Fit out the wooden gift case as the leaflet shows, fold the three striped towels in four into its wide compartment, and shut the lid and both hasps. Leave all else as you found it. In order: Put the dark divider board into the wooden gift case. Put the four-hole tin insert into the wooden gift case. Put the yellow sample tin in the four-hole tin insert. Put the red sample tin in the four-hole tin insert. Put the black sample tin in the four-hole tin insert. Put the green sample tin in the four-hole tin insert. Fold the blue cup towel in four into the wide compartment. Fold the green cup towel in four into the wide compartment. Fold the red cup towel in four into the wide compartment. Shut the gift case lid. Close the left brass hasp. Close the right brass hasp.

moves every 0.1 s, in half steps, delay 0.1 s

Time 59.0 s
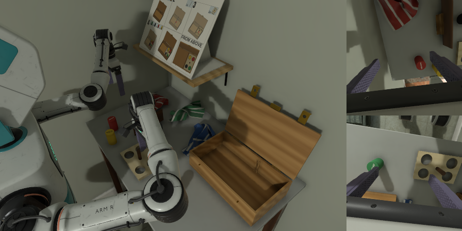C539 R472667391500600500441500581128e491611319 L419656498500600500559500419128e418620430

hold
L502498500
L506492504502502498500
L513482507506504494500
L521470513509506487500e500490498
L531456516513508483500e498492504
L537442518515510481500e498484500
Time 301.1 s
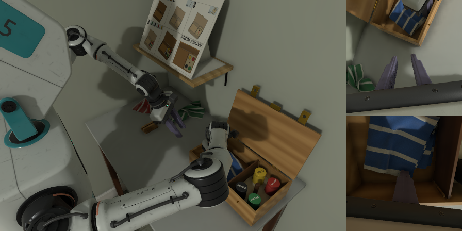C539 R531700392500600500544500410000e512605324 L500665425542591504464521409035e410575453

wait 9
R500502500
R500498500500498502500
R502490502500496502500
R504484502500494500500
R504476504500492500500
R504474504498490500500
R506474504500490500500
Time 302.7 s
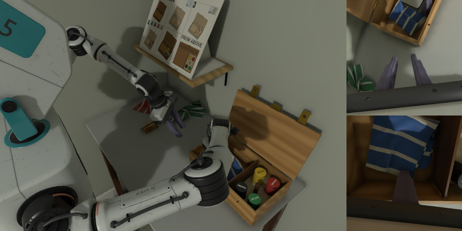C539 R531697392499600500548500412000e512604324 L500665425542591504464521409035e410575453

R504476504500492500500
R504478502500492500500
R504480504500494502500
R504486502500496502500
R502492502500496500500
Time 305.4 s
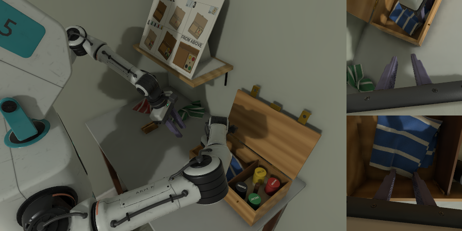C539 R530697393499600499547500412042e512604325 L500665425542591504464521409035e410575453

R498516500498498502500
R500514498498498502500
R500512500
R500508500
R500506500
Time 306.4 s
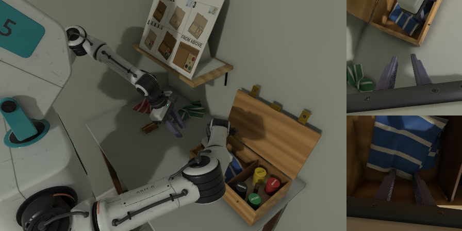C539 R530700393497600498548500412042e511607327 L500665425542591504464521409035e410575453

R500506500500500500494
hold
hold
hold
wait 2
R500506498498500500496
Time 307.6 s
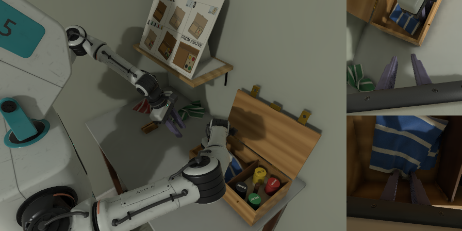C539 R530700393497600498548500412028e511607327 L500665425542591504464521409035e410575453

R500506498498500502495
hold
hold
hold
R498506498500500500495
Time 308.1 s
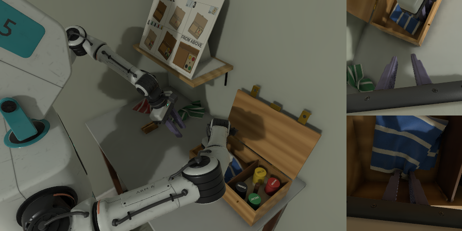C539 R530700393496600498548500412023e511607327 L500665425542591504464521409035e410575453

hold
hold
hold
R500506498498500500495
hold
hold
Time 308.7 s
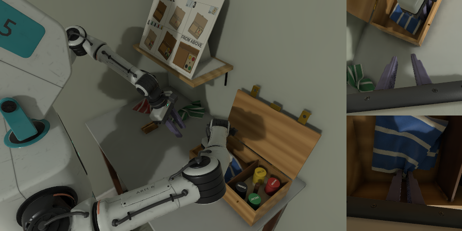C539 R530700393497600498548500412013e511607327 L500665425542591504464521409035e410575453

hold
R500506498500500500496
hold
hold
hold
R500506498498500502497
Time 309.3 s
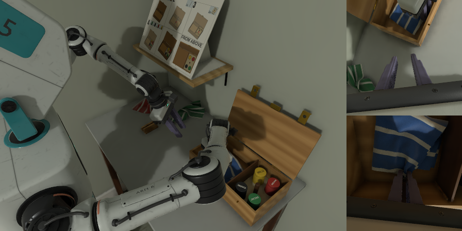C539 R530700393497600498548500412009e511607327 L500665425542591504464521409035e410575453

hold
R498506500500500500503
hold
R500506500500500500495
hold
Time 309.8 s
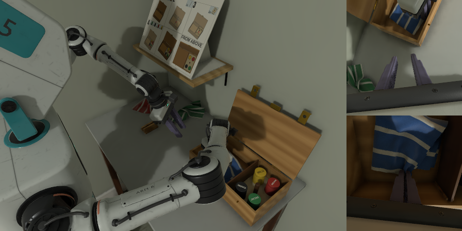C539 R530700393497600498548500412004e511607327 L500665425542591504464521409035e410575453

hold
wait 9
R500502500
R500498500
R502492500
R502486500
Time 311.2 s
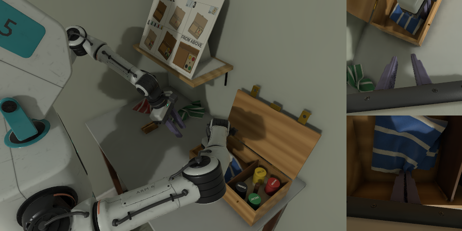C539 R530700393497600498548500412003e511607327 L500666425542591504464521409035e410575453

R504480502
R504478502e498484502
R506476502500498500500e498486504
R508478501500496500500e498488502
R510480499500494500500
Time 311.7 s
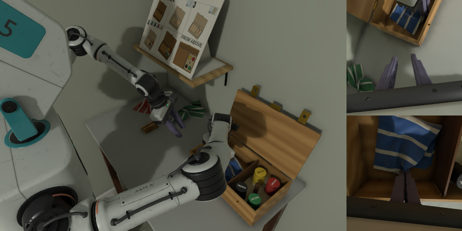C539 R531694394497600498549500413003e511604327 L500666425542591504464521409035e410575453

R512480499500492500500
R516482499502490498500
R516484499502486498500
R514486499502486498500
R514488499500490498500
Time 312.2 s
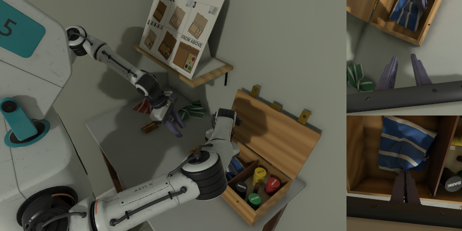C539 R535689393498600499557500418003e511601326 L500665425542591504464521409035e410575453

R510492499500494500500
R506494500500496500500
hold
R502500500500498500500
hold
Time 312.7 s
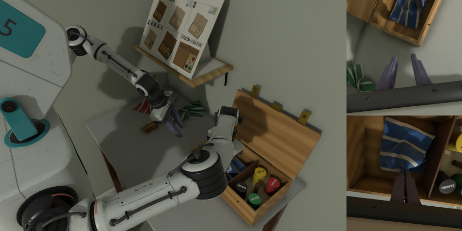C539 R537687393499600499561500421003e511601326 L500665425542591504464521409035e410575453

hold
R498500500
hold
hold
R502502498
R504506498
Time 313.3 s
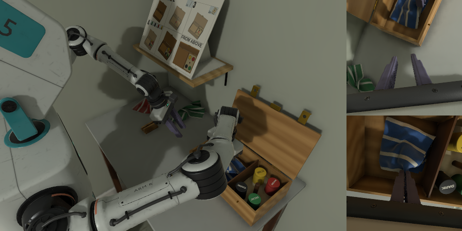C539 R537687393498600499561500421003e511601327 L500665425542591504464521409035e410575453

R508510495502498500500
R508512495
R510514495500496500500
R510516495
R510516495
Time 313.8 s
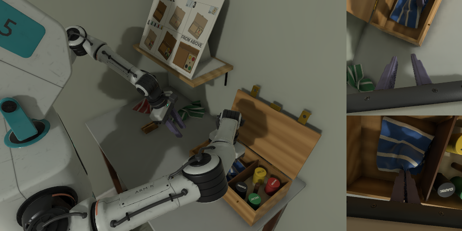C539 R539690392498600499563500422003e512603326 L500665425542591504464521409035e410575453

R508516495500498498500
R506518498
R504518500500498500500
R500518502
R498516502
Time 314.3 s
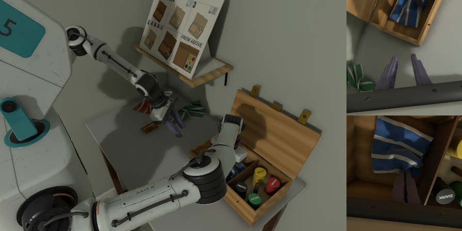C539 R541695391499600499564500423003e512606327 L500665425542591504464521409035e410575453

R498516502
R500512502
R500508502
hold
R498502500
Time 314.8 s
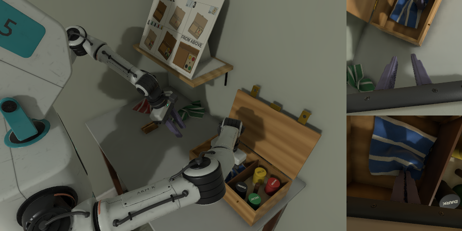C539 R540699392499600499564500423003e511608327 L500665425542591504464521409035e410575453

hold
hold
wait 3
R500502500
hold
R500502500
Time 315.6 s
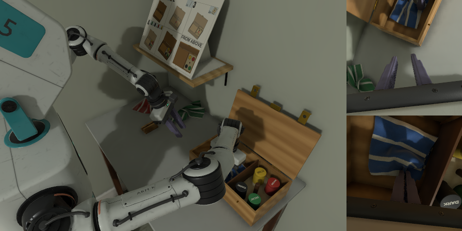C539 R540699392499600499564500423003e511608327 L500665425542591504464521409035e410575453

hold
hold
R500502500500500500510
R500500500500500500509
R500500500
hold
R500500500500500500508
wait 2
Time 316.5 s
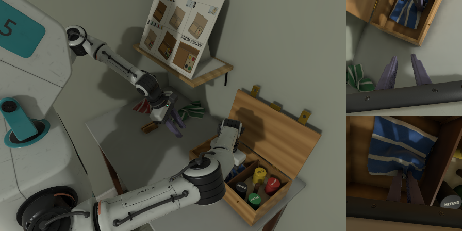C539 R540699392499600499564500423012e511608328 L500665425542591504464521409035e410575453

hold
hold
hold
R500500500500500500508
hold
R500500500500500500508
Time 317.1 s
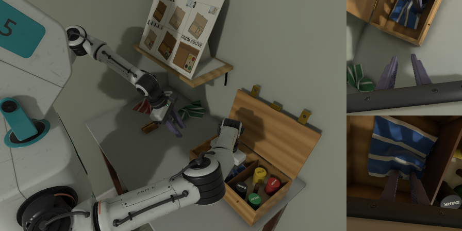C539 R540699392499600499564500423028e511608328 L500665425542591504464521409035e410575453

hold
R500500500500500500506
hold
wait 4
R500498500
R500492502
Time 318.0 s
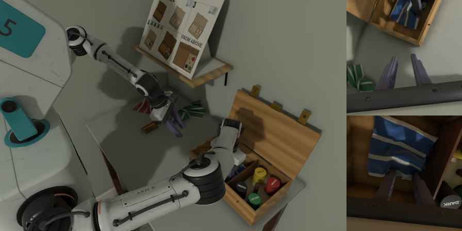C539 R540699392499600499564500423042e511608328 L500665425542591504464521409035e410575453

R502484502
R502478502
R502472502
R504470504
R506470506
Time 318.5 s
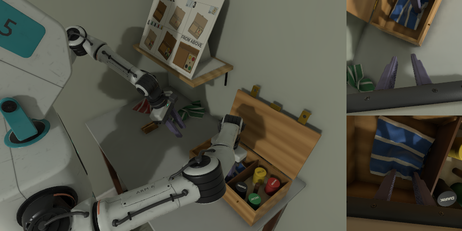C539 R541694392499600499564500423042e511606327 L500665425542591504464521409035e410575453

R509470507
R509472507
R506478506
R504484506
R502490504
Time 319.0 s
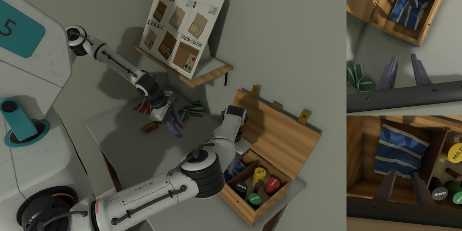C539 R543687394499600499564500423042e510603329 L500665425542591504464521409035e410575453

hold
hold
hold
R500496500502498500493 L496502506500496500505
R498490500502496502500 L493504514498492498500
R496482498504494502500 L487506523498486498500
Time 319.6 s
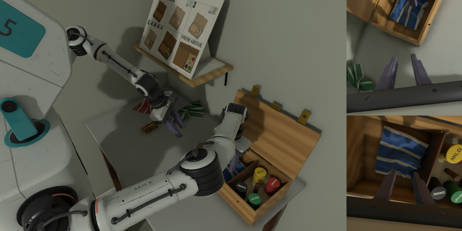C539 R543685395499600500564500423042e510603329 L500666425542591505465521409035e409575453

R494476498504494502500 L480508533496480498500
R494470496506492504500 L475512540496474496500e474512524
R492466497506490504500 L473514548494468496500e470526532
R494464496506490504500 L471516550494468496500e468528534
R492464497508488503500 L471514550496468496500e472518526
